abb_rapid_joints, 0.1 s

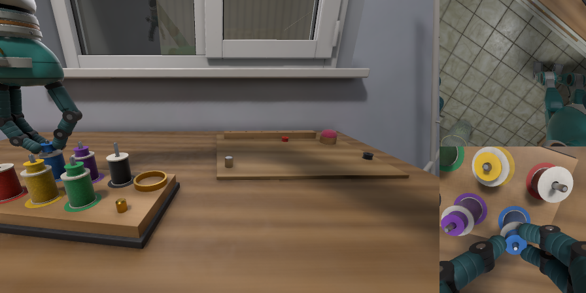R joints 117 31 -81 68 94 -85 -6, 579 12 97, 2 0 -100, 38 93 0, 11, tips 0 -14 145, 12 13 146, -12 14 147. L joints 29 142 20 78 -40 115 -74, 369 379 480, 0 0 -100, 0 -100 0, 126, tips 0 75 145, 12 -74 147, -12 -74 147. Torso joints 390. Base. Head -34 20. Camera 174 -52 195, 78 -53 -34, -56 -83 0
T_ROB_R: MoveAbsJ [116.7,30.7,-81.0,67.7,94.5,-85.4,-6.0], vmax, fine, tool0;
T_ROB_R: g_MoveTo 10.9;
T_ROB_R: Set_thumb [0.0,-14.2,145.3];
T_ROB_R: Set_index [11.5,13.2,146.2];
T_ROB_R: Set_middle [-11.5,14.2,146.9];
T_ROB_L: MoveAbsJ [28.8,142.4,20.4,77.6,-39.7,114.5,-73.8], vmax, fine, tool0;
T_ROB_L: g_MoveTo 126.1;
T_ROB_L: Set_thumb [0.0,75.1,145.4];
T_ROB_L: Set_index [11.5,-74.1,146.5];
T_ROB_L: Set_middle [-11.5,-74.1,146.5];
Set_torso [389.8];
Set_base [0.0,0.0,0.0];
Set_head [-34.0,19.9];

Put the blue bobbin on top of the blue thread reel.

T_ROB_R: MoveAbsJ [116.4,30.5,-81.3,67.7,94.0,-85.1,-5.7], vmax, fine, tool0;
T_ROB_R: g_MoveTo 0.0;
T_ROB_R: Set_thumb [0.0,-13.7,144.8];
T_ROB_R: Set_index [11.5,12.7,145.8];
T_ROB_R: Set_middle [-11.5,13.2,146.4];
Set_base [0.0,-0.1,0.0];
Set_head [-33.9,19.9];
